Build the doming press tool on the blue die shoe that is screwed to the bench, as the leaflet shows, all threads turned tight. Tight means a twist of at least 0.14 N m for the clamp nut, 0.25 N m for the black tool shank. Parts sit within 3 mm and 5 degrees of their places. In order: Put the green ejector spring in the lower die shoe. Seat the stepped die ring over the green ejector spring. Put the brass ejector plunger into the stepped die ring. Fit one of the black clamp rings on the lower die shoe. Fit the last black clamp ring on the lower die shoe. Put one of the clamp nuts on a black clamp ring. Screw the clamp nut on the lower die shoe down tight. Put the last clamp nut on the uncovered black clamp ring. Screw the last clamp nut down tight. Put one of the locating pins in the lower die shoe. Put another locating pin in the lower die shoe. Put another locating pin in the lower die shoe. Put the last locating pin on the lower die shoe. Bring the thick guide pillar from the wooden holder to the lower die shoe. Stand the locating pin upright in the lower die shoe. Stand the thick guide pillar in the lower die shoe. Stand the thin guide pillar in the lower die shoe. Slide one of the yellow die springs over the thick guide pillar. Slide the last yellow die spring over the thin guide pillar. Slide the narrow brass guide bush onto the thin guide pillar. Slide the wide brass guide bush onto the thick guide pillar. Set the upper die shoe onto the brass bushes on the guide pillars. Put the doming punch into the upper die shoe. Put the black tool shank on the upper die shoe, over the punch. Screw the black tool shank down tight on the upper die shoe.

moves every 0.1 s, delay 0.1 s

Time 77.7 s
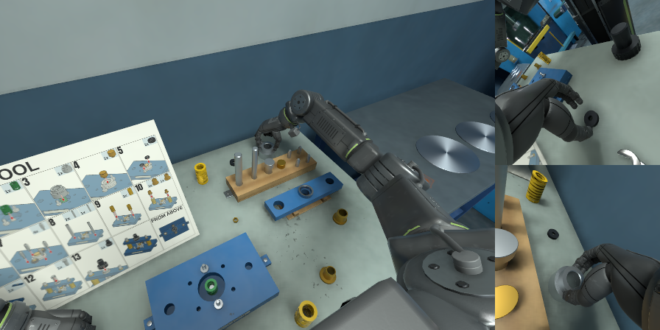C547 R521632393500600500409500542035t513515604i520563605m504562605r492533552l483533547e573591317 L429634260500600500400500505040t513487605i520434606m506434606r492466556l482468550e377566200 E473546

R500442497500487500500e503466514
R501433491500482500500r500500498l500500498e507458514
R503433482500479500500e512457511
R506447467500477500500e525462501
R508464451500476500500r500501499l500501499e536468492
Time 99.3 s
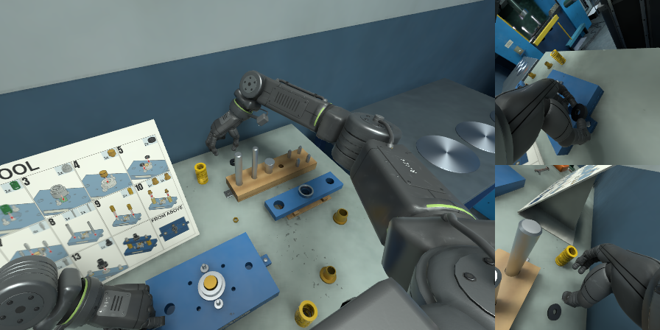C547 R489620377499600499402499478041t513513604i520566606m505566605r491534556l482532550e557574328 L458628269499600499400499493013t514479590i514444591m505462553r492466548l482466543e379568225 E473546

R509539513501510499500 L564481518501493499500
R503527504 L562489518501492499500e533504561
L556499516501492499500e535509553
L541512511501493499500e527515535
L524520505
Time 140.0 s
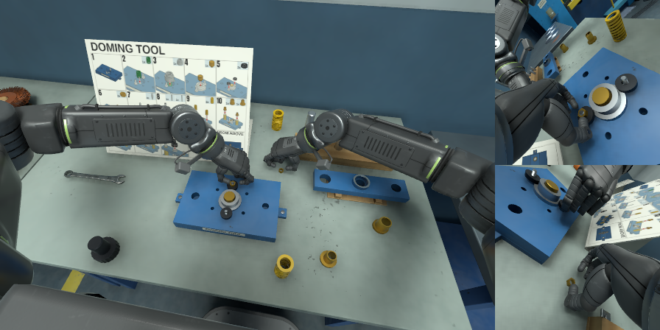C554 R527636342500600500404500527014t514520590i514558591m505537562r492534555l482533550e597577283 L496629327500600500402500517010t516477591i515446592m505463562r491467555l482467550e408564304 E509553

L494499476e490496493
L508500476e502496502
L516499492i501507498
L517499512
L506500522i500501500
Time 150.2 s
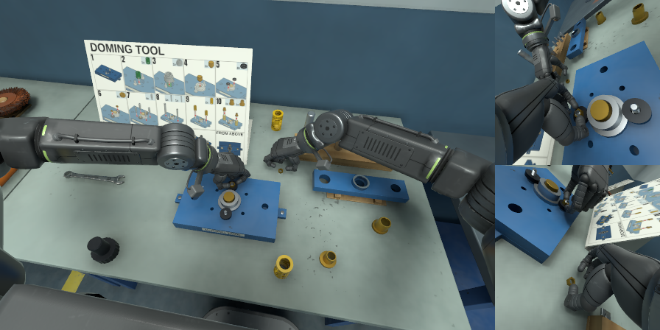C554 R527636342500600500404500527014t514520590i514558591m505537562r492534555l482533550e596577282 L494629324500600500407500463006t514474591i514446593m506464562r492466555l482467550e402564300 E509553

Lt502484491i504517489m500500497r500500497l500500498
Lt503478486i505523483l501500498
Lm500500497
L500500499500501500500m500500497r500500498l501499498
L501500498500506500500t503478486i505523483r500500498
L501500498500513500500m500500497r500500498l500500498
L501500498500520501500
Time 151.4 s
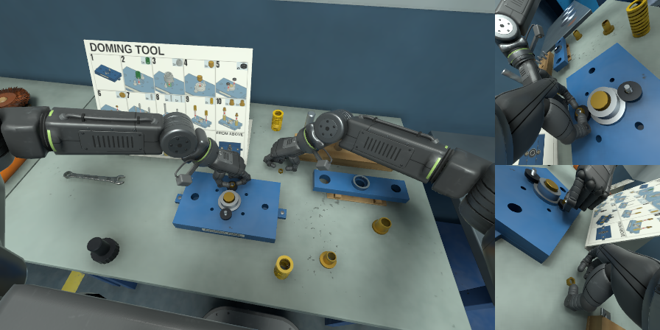C554 R527636342500600500404500527014t514520590i514558591m505537562r492534555l482533550e596577282 L494629325500600500400500496005t519473591i514446593m506464554r492466549l482467544e404562301 E509553

L501500496500526500500
L501500496500526500500
L501500495500522500500t496478485r499499499l500499499
L501500495500515500500
hold
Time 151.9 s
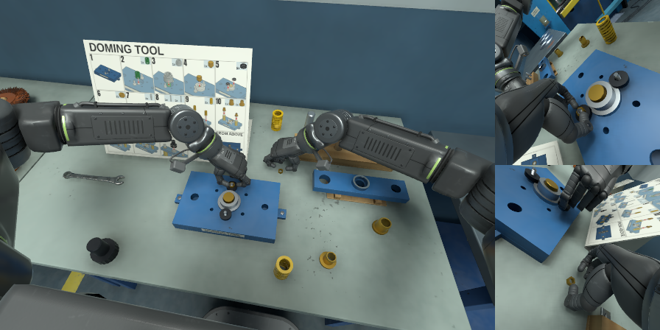C554 R527637341500600500404500527014t514520590i514558591m505537562r492534555l482533550e596577282 L494629325500600500404500528006t522473591i514446593m506463553r492465547l482465543e408563304 E509553

hold
hold
hold
R501506499500503500500t501503500i500498500 L500499495t497483489i504519487
R501513499500506500500t501505500i500496500 L500497495t497494497i501507497
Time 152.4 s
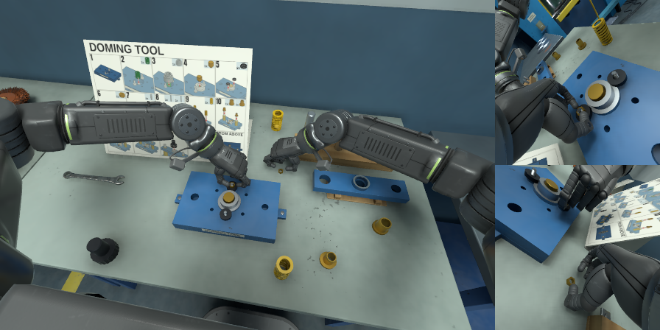C554 R527636341500600500404500527014t514520590i514558591m505537562r492534555l482533550e596577281 L494629325500600500405500531005t522472591i514446593m506463553r491464547l482465543e409563304 E509553

R501513499500506500500i500496500 L500487495499500500500t500501500i500499500
R500507498t500503500i500496501 L497475496500498500500t500502500
Ri501496500 L487461506500491500500t501502500i499497500e486481492
Rt500501500i501495500 L475456515500485501500t497507501i499494499m500501503r500502502l500501503e477475485
Rt500502500i501495500 L461457524500480500500t494512500i499490499m500500505r500501505
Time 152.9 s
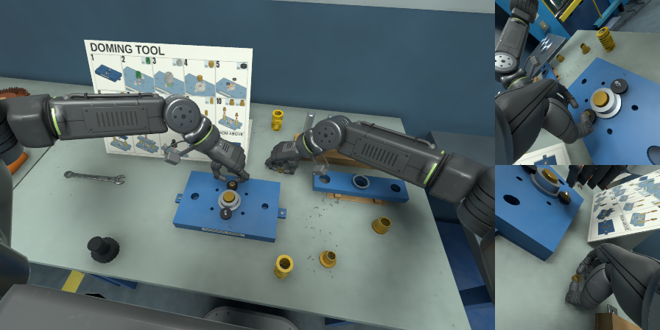C554 R527640342500600500405500533006t515526591i515552592m505537562r492534555l482533550e596578282 L492621325500600500404500527008t522474591i514444593m506463553r491464547l482465543e407561304 E509553

Rt500503500i500495500 L450461529500479500500t494511500i499491499m500500505r500501504l501502505
Rt500499500i499500500 L444466532500478500500t495508500m500500505r500500506l500501503
Rt500502498i500498498m500500499r500500499l500500499 L441468534500478500500t497503500m500500504l500500502
Rt500503498i500497498m500500497r500500497l500500498 L441469534500478501500m500500503r500500503l500500501
Rt501505498i501496498 L441469535500479501500l501500501
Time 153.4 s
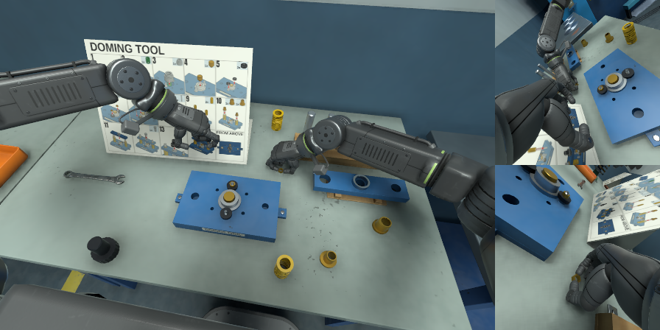C554 R527640342500600500406500533004t515526590i515549591m505537561r492534555l482533549e597578282 L472606338501600500400501497025t514487591i513434592m506463561r491466554l481467548e394554293 E509553

Rm500500497r500500498l501500498 L441469535500479501500r500500501e487491482
Rt500504499i501496499m500500497r500500498l501500498 L442469534500479500500t499500500l500500501e489490484
R500497499r500500498 L447471531500480500500m500500501l500500501
R500493499m500500497r500500498l500500498 L455475526500483500500
R500486498 L470484517500489501500
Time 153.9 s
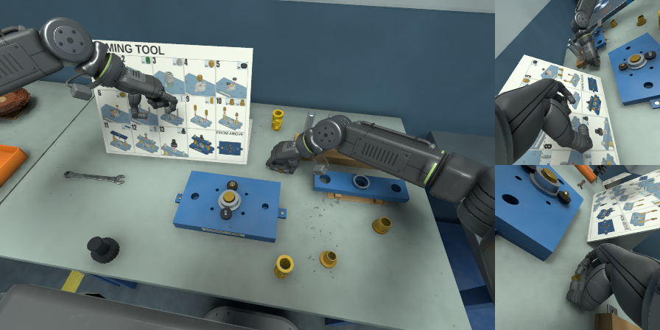C554 R527640342500600500406500533003t515527590i516549592m505537557r492533551l483533546e597578282 L450594352501600500405501469026t513487591i513434592m506463562r491466555l482467549e388550285 E509553

R497479495500499500500
R487475484500498500500i500496498m500501499r499501499l500501499
R475474471500497501500 L500498500
R464475461500496501500e500485505
R458476454500495501500e496486507
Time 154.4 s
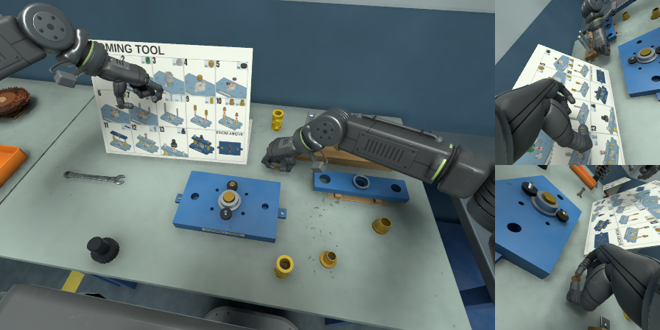C554 R522631337500600500405500531003t515527590i515549592m505538554r492534549l482534544e598575282 L444591356500600500407500462026t513487591i513434592m506463563r491466556l482467550e387550283 E509553

R455476452500495500500r500501499l500501499
R455477451499495500500
R455476451499495500500
R455478451499495501500
R456485452500494501500
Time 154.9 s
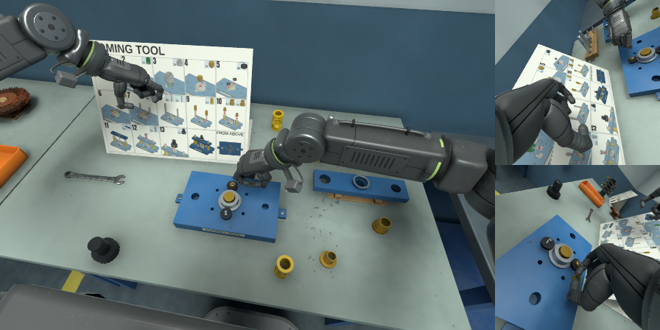C554 R504622319500600500403500524003t515527590i515549592m505538554r492535548l482535544e595570285 L444592356500600500407500462026t513487591i513434592m506463563r491466556l482467550e387550284 E509553

R460496456500494501500
R471509468500495500500
R483519481
R494517491500498500500
R499511496
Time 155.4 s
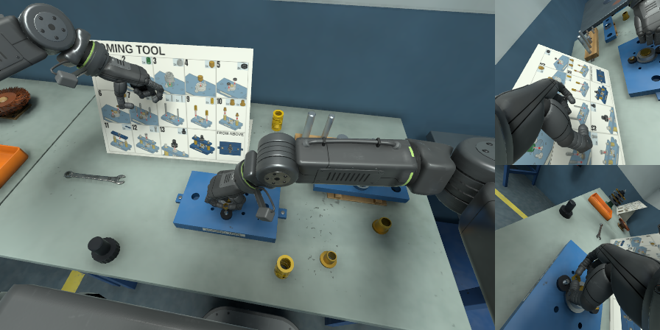C554 R491624306501600500402500518003t515527590i515549592m505538554r492535548l482535544e587572290 L444592356500600500407500462026t513487591i513434592m506463563r491466556l482467550e387550284 E509553

hold
hold
hold
R501500499
R502502499
R502503499
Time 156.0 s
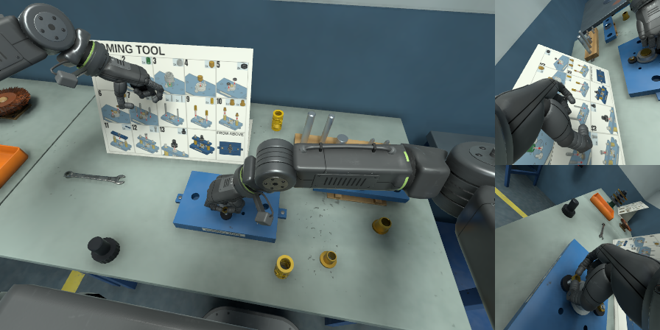C554 R491626305500600500402500517003t515527590i515549592m505538554r492535548l482535544e586574289 L444592356500600500407500462026t513487591i513434592m506463563r491466556l482467550e387550284 E509553

R501504499
R500504498
R500504498
R501504499
R501504499
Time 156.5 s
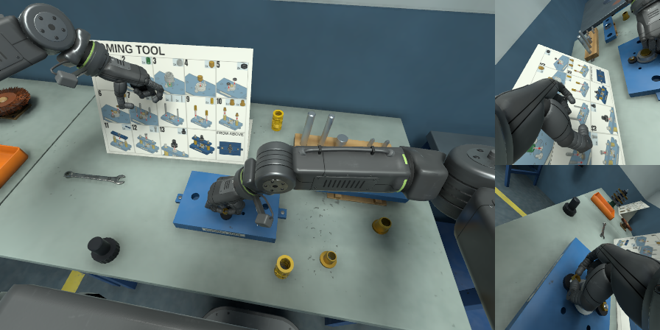C554 R491627305500600500402500517003t515527590i515549592m505538554r492535548l482535544e586575289 L444592356500600500407500462026t513487591i513434592m506463563r491466556l482467550e387550284 E509553

R501503499
hold
Rt501503499i501495497r500501500
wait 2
Rt500502500i500498499
R501500499t500501500i500500501r500499500
Rt500499500i500501500
Rt500498500i500502500
Rt500497500i500502500
Rt500497500i500503500
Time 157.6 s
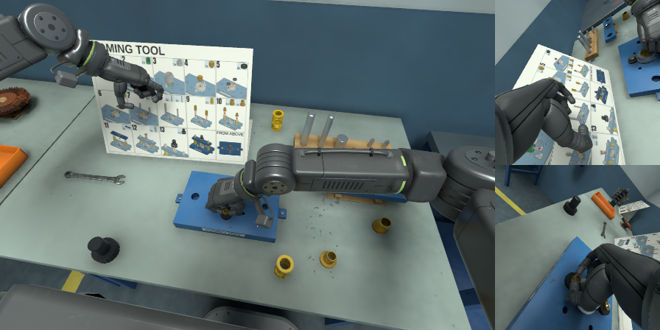C554 R491629305500600500402500517006t514526591i515550592m505538554r492535548l482535543e586576289 L444592356500600500407500462026t513487591i513434592m506463563r491466556l482467550e387550284 E509553

Ri499504500m500499502r500500501l500500501
Rt500500499m500499504r500498503l500499503
Rt500501500m500499506r500499505
R500500499m500500505l501498503
R502501495m500500504r500501503l501499503
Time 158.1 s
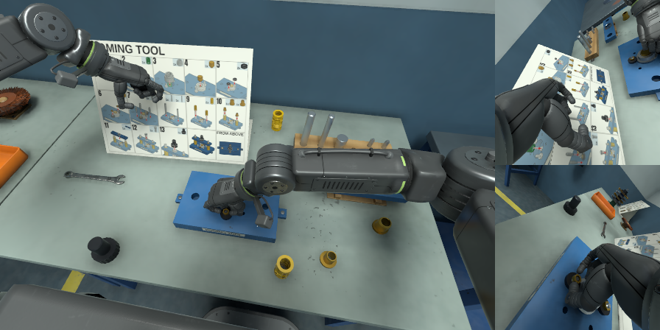C554 R491629305500600500402500517009t514524590i514555592m505536558r492533551l482534546e586576289 L444592356500600500407500462026t513487591i513434592m506463563r491466556l482467550e387550284 E509553

R506501488r500500502e507498498
R510500492r500500502
R510499507l500500501
R503499518l500500501
R490500519i500499499
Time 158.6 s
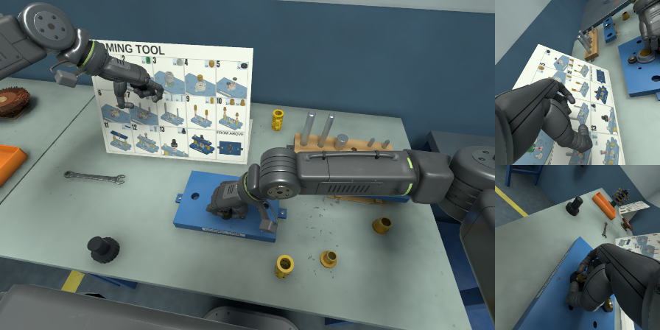C554 R493629304500600500402500517009t514524591i514556592m505536562r492534555l482533549e588575288 L444591356500600500407500462026t513487591i513434592m506463563r491466556l482467550e387550284 E509553

R483500505
R483499486
R494499476
R510499477
R516499489t506503498
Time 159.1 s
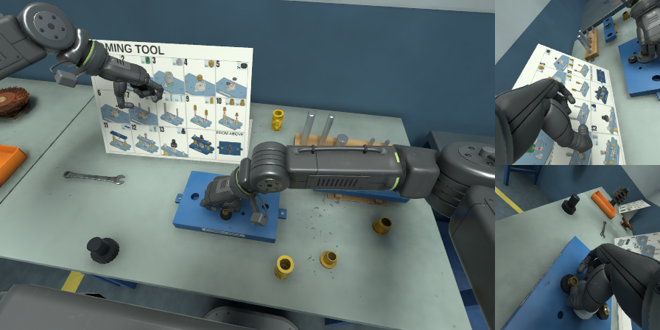C554 R489629305500600500402500517012t510521592i514555591m505536562r492534555l482533550e584575289 L444592356500600500407500462026t513487591i513434592m506463563r491466556l482467550e387550283 E509553

R517500510500500500500
R506500521t501501500
R492500520
R484500506
R484499486t499500500i500499500
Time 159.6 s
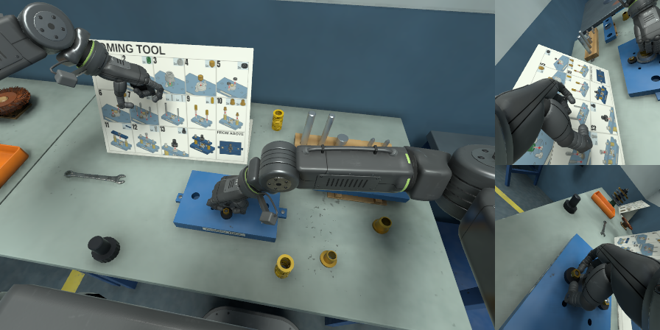C554 R492629308500600500401500517009t515524591i514556592m505536562r492534555l482533550e587575289 L444591356500600500407500462026t513487591i513434592m506463563r491466556l482467550e387550284 E509553

R495499476e498501500
R509499477
R516499491t503503498
R516500511t502502499
R506500521
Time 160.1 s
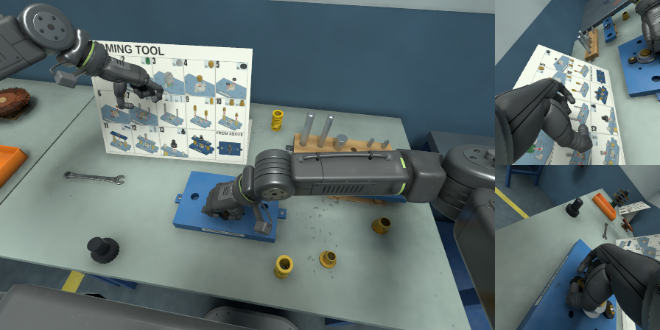C554 R491629303500600500401500517009t514524591i514555592m505536562r492534555l482533550e587575289 L444592356500600500407500462026t513487591i513434592m506463563r491466556l482467550e387550284 E509553

R492500520
R484499505
R484499486
R495499476t499500500
R509499477t501501500
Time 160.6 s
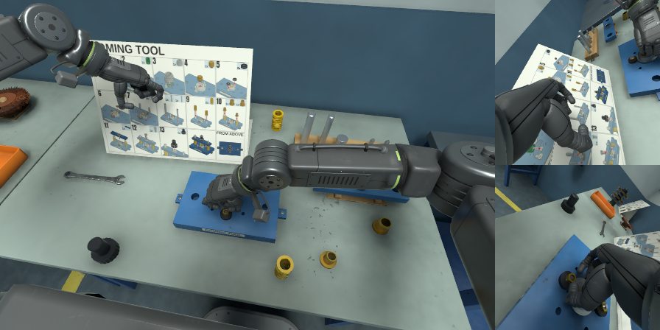C554 R489629307500600500402500517010t513523591i514555592m505536562r492534555l482533550e584575290 L444592356500600500407500462026t513487591i513434592m506463563r491466556l482467550e387550283 E509553

R516499489t505503499
R516499510
R506500521
R492500520
R484500506t499500500e484499508
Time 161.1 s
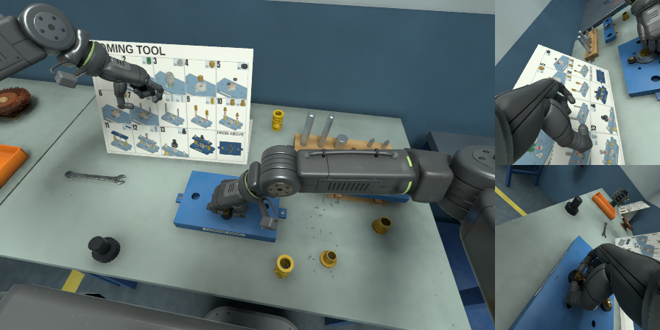C554 R493629306500600500401500517010t515524591i514557592m505536562r492534555l482533550e588575289 L444592356500600500407500462026t513487591i513434592m506463563r491466556l482467550e387550284 E509553

R484499486e487500506
R495499476
R509499477
R516499491t504504498
R516499511
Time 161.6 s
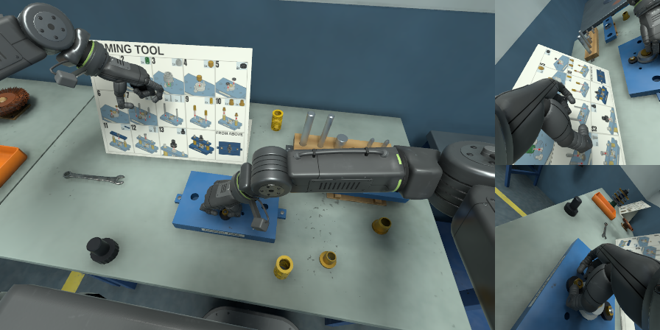C554 R489629303500600500401500517011t513522591i514555592m505536562r492534555l482533550e585574290 L444592356500600500407500462026t513487591i513434592m506463563r491466556l482467550e387550283 E509553

R507499521t501500500
R492500520
R484500505
R483499486
R495499476
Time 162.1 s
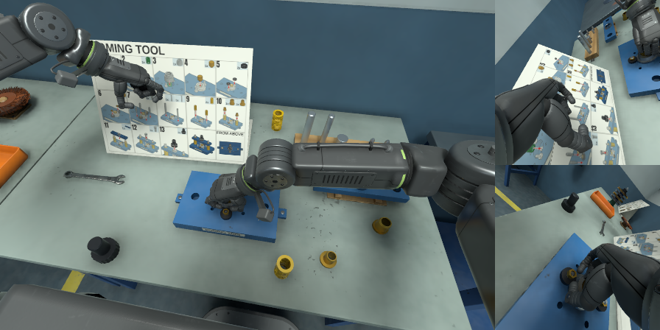C554 R490629308500600499401500517009t515524591i514555592m505536562r492534555l482533550e585574290 L444592356500600500407500462026t513487591i513434592m506463563r491466556l482467550e387550284 E509553

R510499477
R516499489t505503498
R516499510
R506500521t500501500
R492500520e487496507
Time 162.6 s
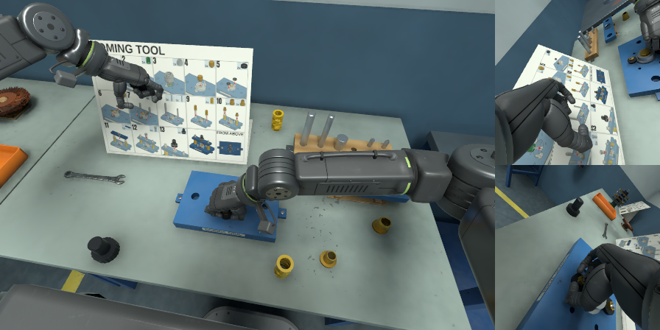C554 R492629304500600500401500517009t515524590i514555592m505536562r492534555l482533550e588574289 L444591356500600500407500462026t513487591i513434592m506463563r491466556l482467550e387550284 E509553

R484500506e483498508
R484499486e486500506
R495499476
R509499477
R516499491
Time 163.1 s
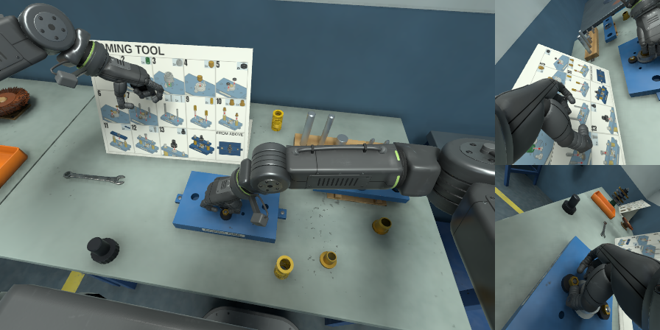C554 R489629305500600500401500517012t511521592i514555592m505536562r492534555l482533550e584573290 L444592356500600500407500462026t513487591i513434592m506463563r491466556l482467550e387550283 E509553

R517499511t502502499
R507500521t501501499
R492500520
R483500505
R483499486
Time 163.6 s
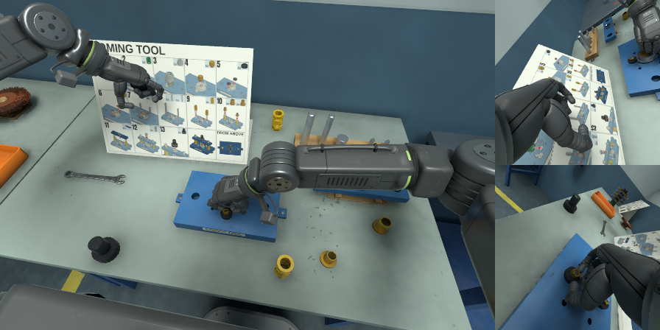C554 R492629308500600500401500517009t515525590i514556592m505536562r492534555l482533550e587573290 L444592356500600500407500462026t513487591i513434592m506463563r491466556l482467550e387550284 E509553

R494498476t499499500
R509498476t501501500
R516499489
R516500510t503502499
R507500521
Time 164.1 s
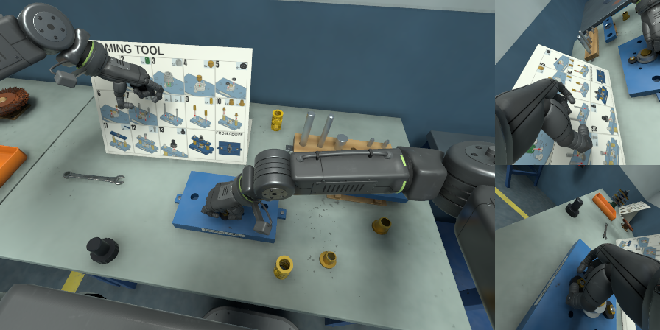C554 R490629302500600500401500517010t514523591i514555592m505536562r492534555l482533550e586574289 L444591356500600500407500462026t513487591i513434592m506463563r491466556l482467550e387550283 E509553

R492500520
R484500506e483498508
R484499486
R495499476
R509498477t501502500
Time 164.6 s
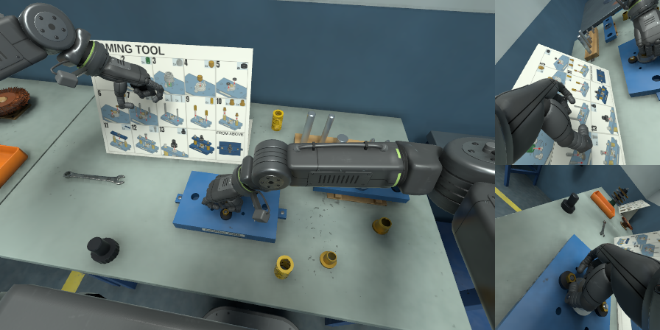C554 R489629307500600500402500517011t514522591i514555592m505536562r492534555l482533550e584573290 L444592356500600500407500462026t513487591i513434592m506463563r491466556l482467550e387550283 E509553

R516499490
R517500511t501502499
R507500521
R492500520
R484500506
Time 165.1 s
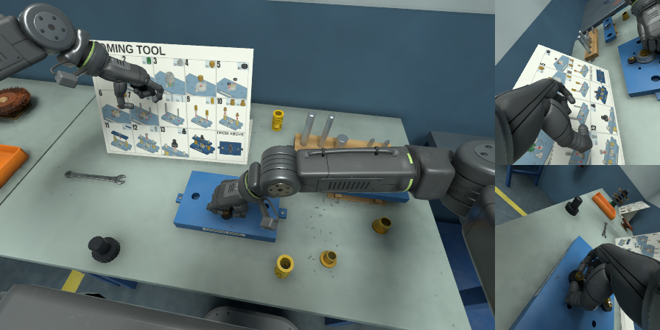C554 R493629306500600500401500517010t515524590i514557592m505536562r492534555l482533550e588573289 L444592356500600500407500462026t513487591i513434592m506463563r491466556l482467550e387550284 E509553

R483499486
R492499480
R503498487t501501500
R507499496t505503499
R506499501t504503499
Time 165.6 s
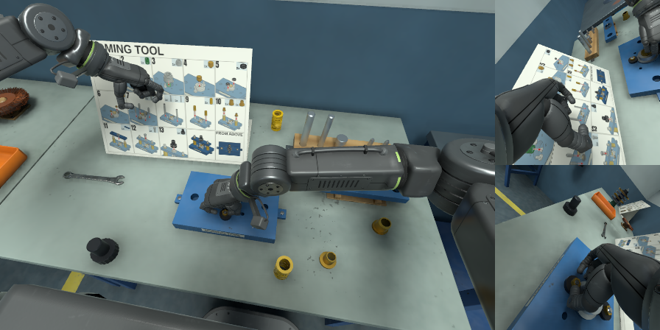C554 R488629304500600500401500517012t512521591i514555592m505536562r492534555l482533550e584573290 L444592355500600500407500462026t513487591i513434592m506463563r491466556l482467550e386550283 E509553

Rt502502499
R503500501t501502499
hold
hold
R505499491t499500500e505497499
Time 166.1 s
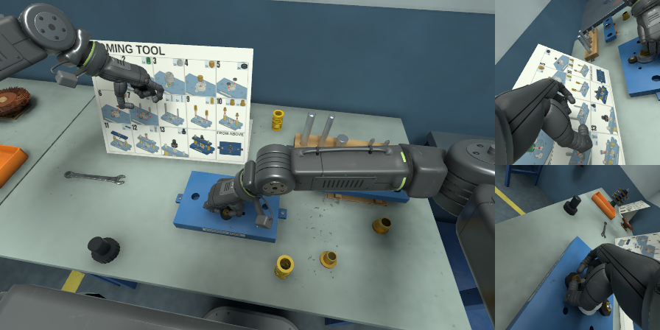C554 R490629305500600500402500517008t516525590i514555592m505536562r492534555l482533550e586573290 L444592356500600500407500462026t513487591i513434592m506463563r491466556l482467550e387550284 E509553

R509499487t499499501
R511500498
R509500513
R497500519
R486500516
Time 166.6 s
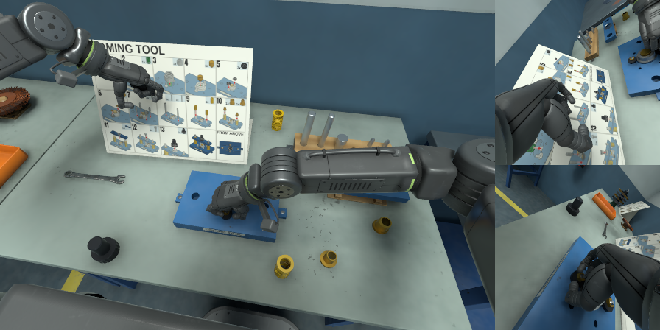C554 R493629304500600500401500517010t515525591i515557592m505536562r492534555l482533550e588572289 L444591356500600500407500462026t513487591i513434592m506463563r491466556l482467550e387550284 E509553

R483499497i500497499
R488499480
R503499475
R514499481
R517499501t502503498
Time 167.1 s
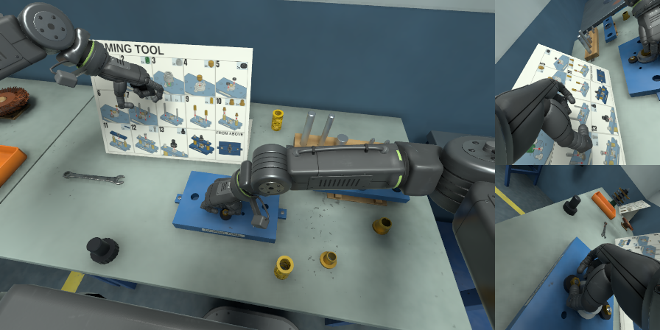C554 R489629304500600500401500517011t513522592i515555591m505536562r492534555l482533550e584573290 L444592356500600500407500462026t513487591i513434592m506463563r491466556l482467550e387550283 E509553

R513500518t500501499e507492499
R499500522e493493505
R487500516
R484499497
R488499480
